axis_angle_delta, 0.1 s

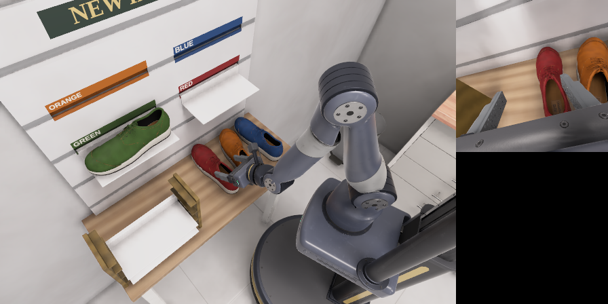R 471 75 179, 82 -14 -56, -20 -98 -4, 86. Base. Camera 224 551 1006, 27 -52 -81, -86 -51 4

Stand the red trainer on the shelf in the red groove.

position: -1.4 -0.3 -3.1; rotation: -0.15 0.27 -0.95 9.0
base: 0.0 0.0 0.0
